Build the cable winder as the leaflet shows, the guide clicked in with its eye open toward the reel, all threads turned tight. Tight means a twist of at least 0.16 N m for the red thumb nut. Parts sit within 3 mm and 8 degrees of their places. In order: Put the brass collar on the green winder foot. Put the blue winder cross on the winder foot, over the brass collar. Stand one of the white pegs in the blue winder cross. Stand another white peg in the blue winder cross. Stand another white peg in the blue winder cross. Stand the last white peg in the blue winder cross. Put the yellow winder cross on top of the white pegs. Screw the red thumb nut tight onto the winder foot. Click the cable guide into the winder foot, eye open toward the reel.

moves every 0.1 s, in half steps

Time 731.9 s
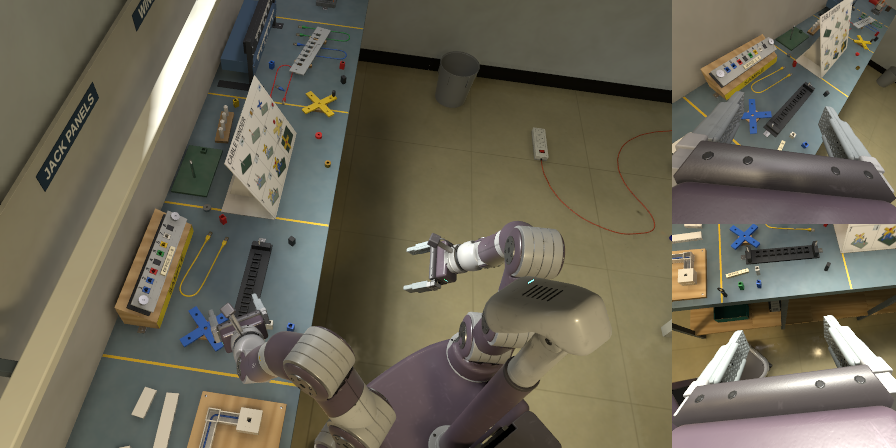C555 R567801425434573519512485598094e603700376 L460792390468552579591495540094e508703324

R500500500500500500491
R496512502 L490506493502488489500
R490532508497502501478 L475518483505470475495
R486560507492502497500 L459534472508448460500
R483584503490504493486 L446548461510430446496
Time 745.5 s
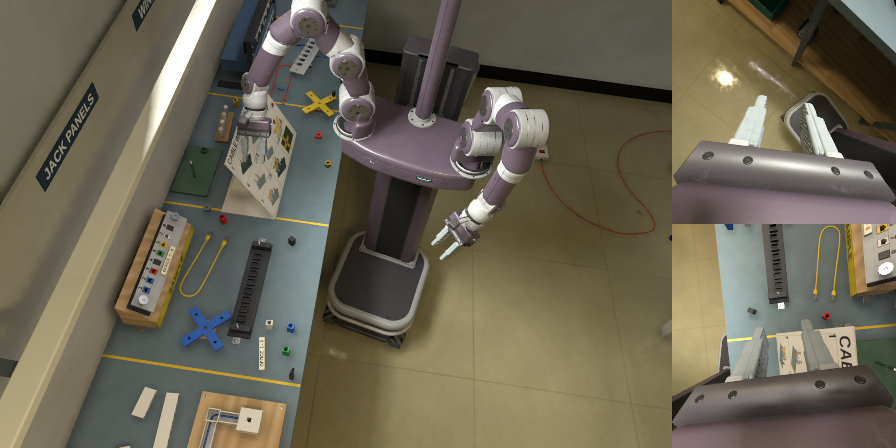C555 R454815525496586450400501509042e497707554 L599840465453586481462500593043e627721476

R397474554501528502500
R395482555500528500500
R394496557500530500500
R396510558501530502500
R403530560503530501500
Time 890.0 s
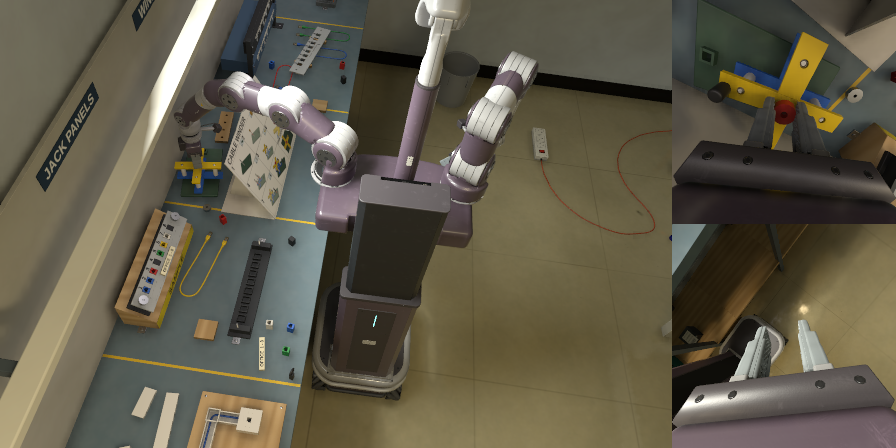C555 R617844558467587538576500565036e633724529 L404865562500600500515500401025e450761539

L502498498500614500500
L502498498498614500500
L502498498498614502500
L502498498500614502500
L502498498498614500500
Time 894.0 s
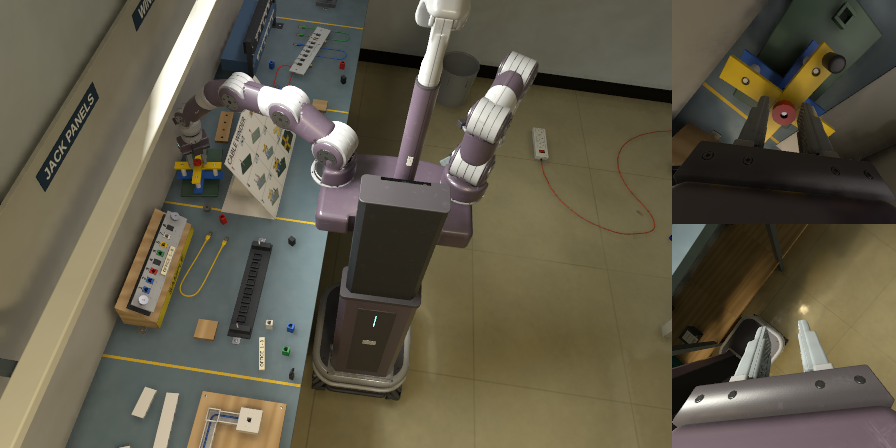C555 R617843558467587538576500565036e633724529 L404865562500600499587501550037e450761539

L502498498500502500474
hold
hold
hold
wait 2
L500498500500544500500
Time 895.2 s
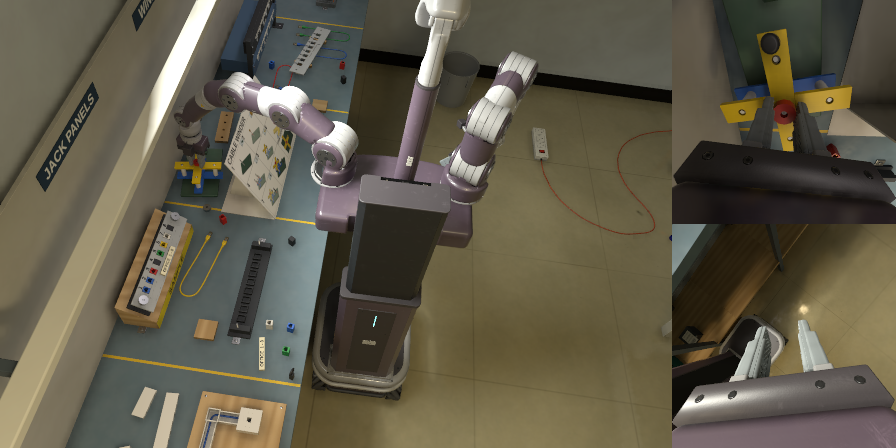C555 R617843558467587538576500565036e633724529 L403865561500600500592500462027e450761539

L502498500498614500500
L504498499498614500500
L504498497498614500500
L504498497498608500500
L504498497498582500500
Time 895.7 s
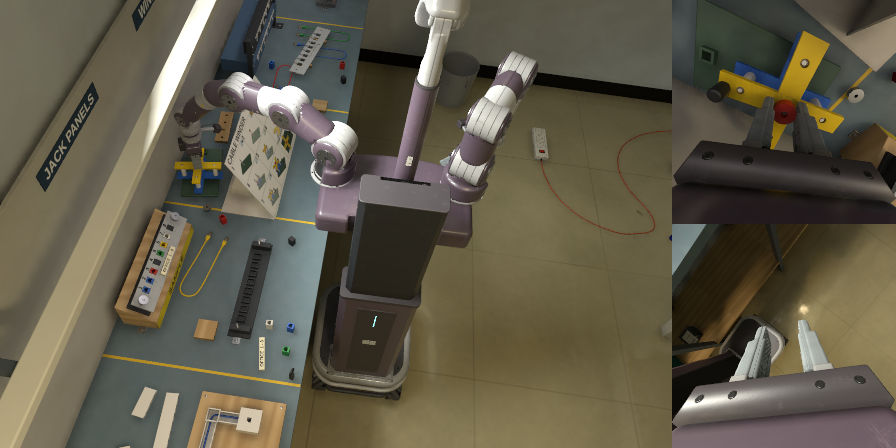C555 R617843558467587538576500565036e633724528 L403865562500600500517500401027e450761539

L504498497498552500500
L504498497498538500500
L504498497498534500500
L504498497498534500500
L504498497498534500500
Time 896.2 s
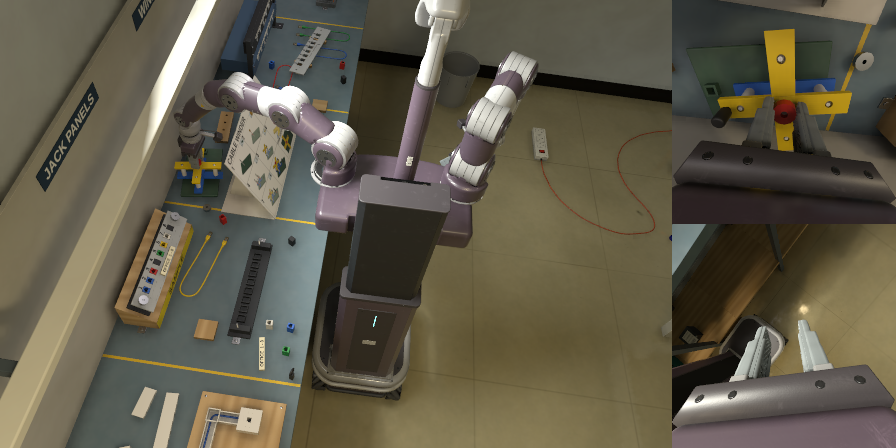C555 R617843558467587538576500565036e633724529 L403865562500600500481500402027e450761539

L504498497498532500500
L503498495498532500500
L503498495498534500500
L503498495498534500500
L503498495498534500500
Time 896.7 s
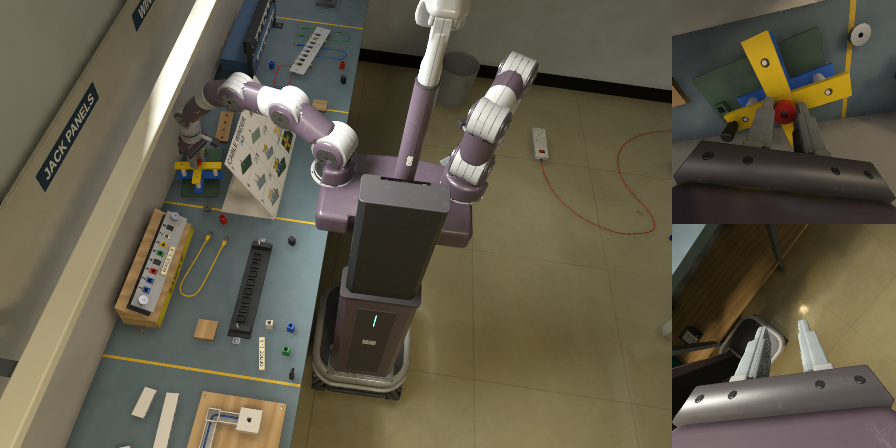C555 R617844558467587538576500565036e633724529 L403865562500600501450501414027e450761538

L503498495498532500500
L503498495498532500500
L503498495498534500500
L503498495498534500500
L503498495498534502500
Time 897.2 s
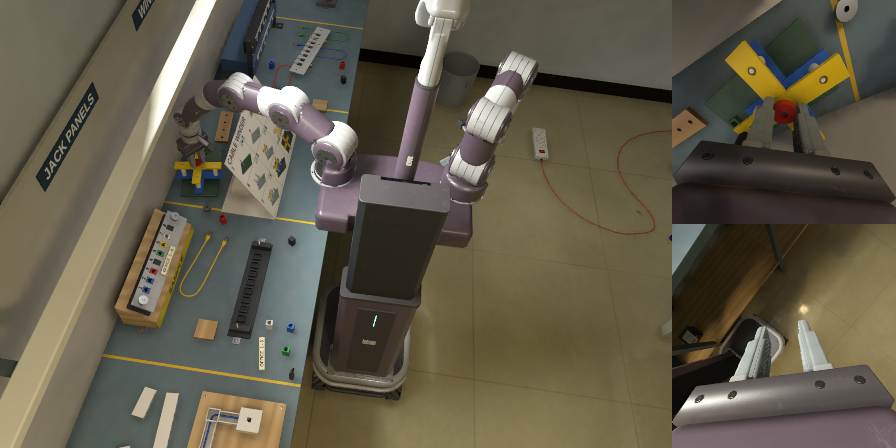C555 R617844558467587538576500565036e633724529 L403865562500600501426501433027e450761538

L503498495498532502500
L503498495498532500500
L503498495498534500500
L503498495498534502500
L503498495498534502500
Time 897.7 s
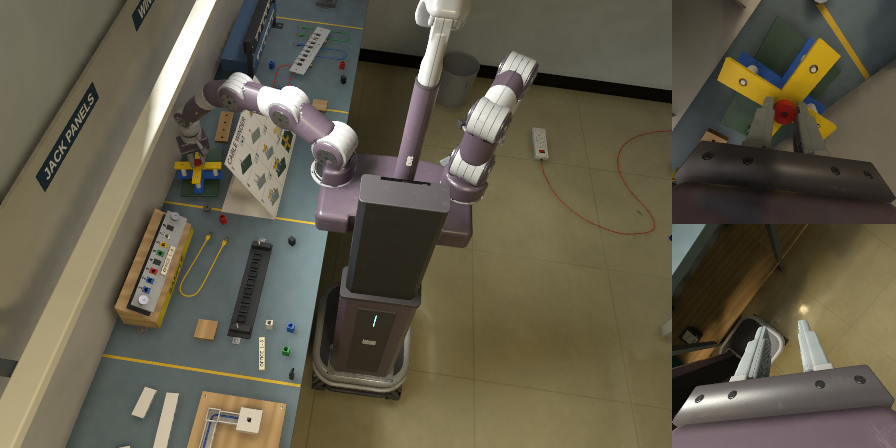C555 R617844558467587538576500565036e633724529 L404865562500600501409501458027e450761538

L503498495498534500500
L503498495498534500500
L501498496498532502500
L502498498500494500500
hold
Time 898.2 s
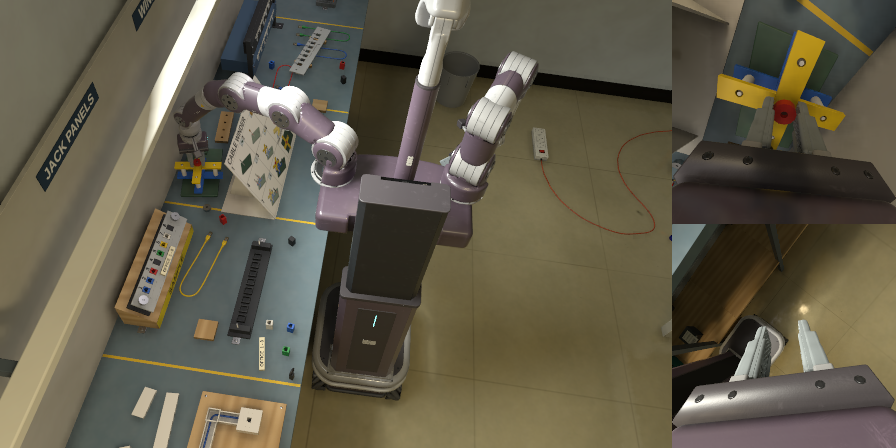C555 R617844558467587538576501565036e633724529 L404866562501600501403501477027e450761539

hold
hold
hold
L502496498500506500500
L502496498500516500500
L502496498500520500500
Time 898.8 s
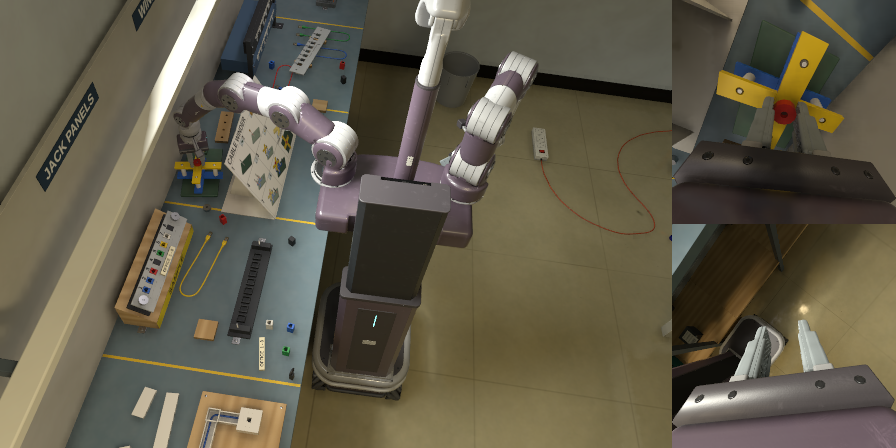C555 R617844558467587538576500565036e633724529 L404866562501600501403501475027e450761539

L502496498500522502500
L502496498500522502500
L502496498500522500500
L502496498500514500500
hold
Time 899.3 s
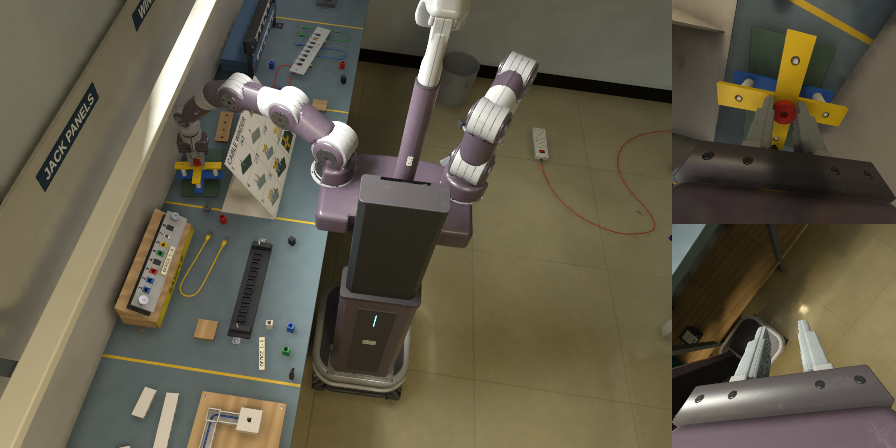C555 R617843558467587538576500565036e633724528 L404866562501600501400501492027e450761538

hold
hold
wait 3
L501494496500502500514
hold
hold
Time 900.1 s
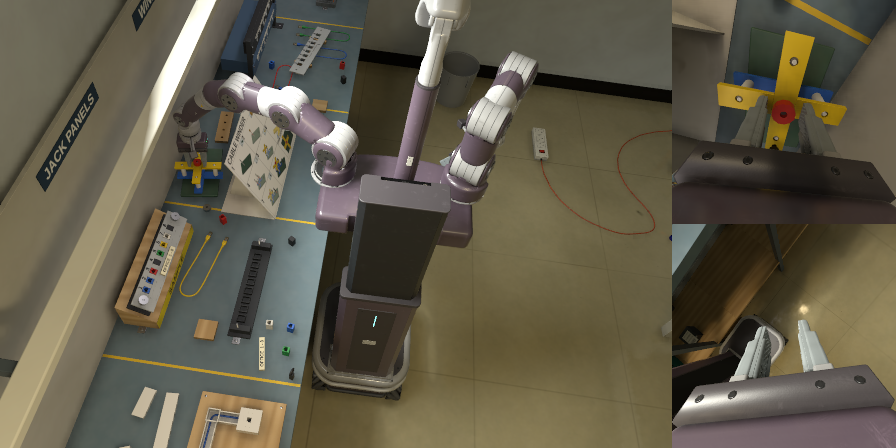C555 R617843558467587538576500565036e633724529 L404865562501600501400501493041e449761538

hold
L504486499
L504460499
L510434501502492502500
L523418503504478501500
L537408505508464503500
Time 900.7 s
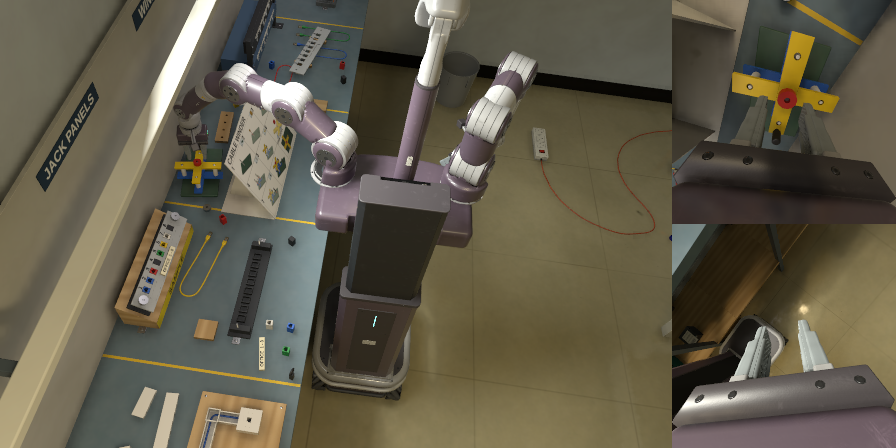C555 R617844558467587538576500565036e633724529 L405854562500600502401500487041e453750537

L545402508510452503500
L552400509510446499500
L556400509511446494500
L562404510513444492500
L568408511513440490500
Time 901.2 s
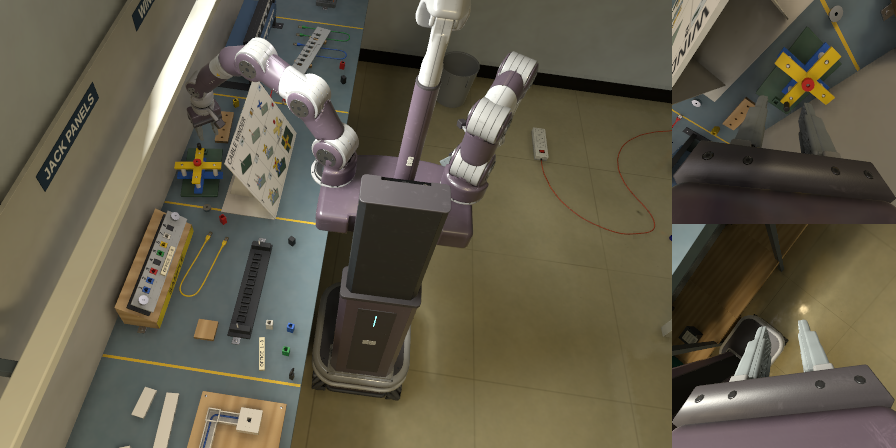C555 R617844558467587538576500565036e632724529 L418829565497599511417504444041e466726533

L580418509514438486500
L590430510514434482500
L600446508513432478500
L608466509513432476500
L614486507512434472500
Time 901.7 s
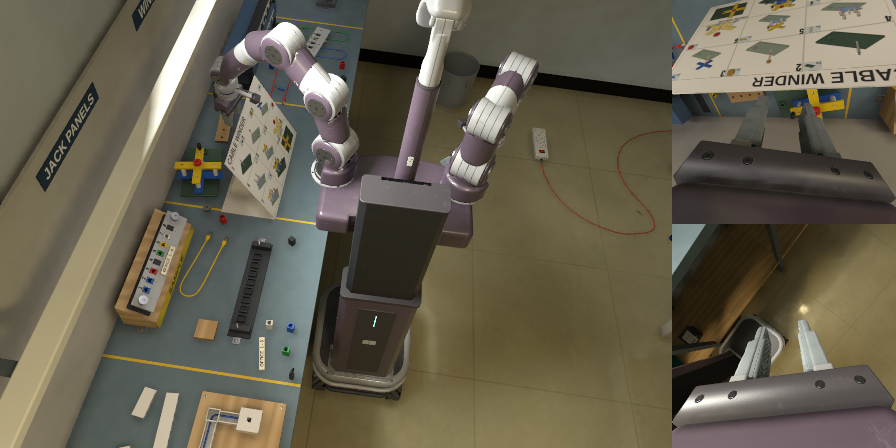C555 R617844558467587538576500565036e632724528 L441813567501598522463521409041e484711527

L616504506510436470500
L614518505506440469500
L612530505504444469500
L609536503502448469500
L609540503500450468500
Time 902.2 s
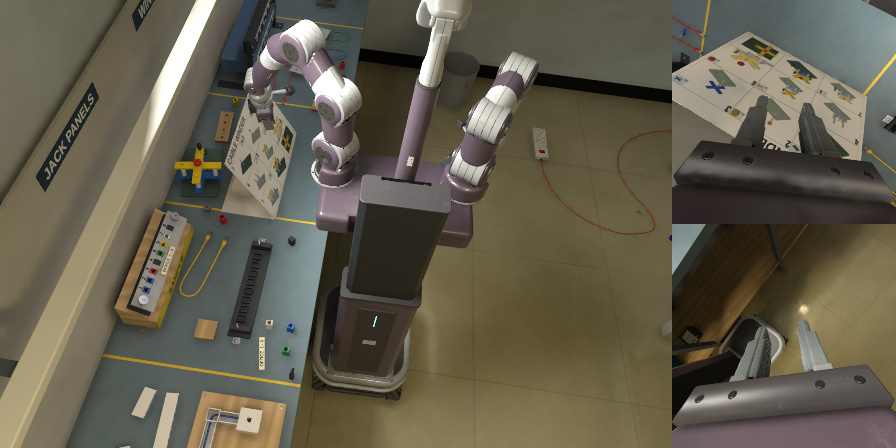C555 R617843558467587538576500565036e632724528 L470818569511595529519527406041e495708525

L607544501498452468500
L607546501498452468500
L605546500496456468500
L605546500494460469500
L605548500492468471500
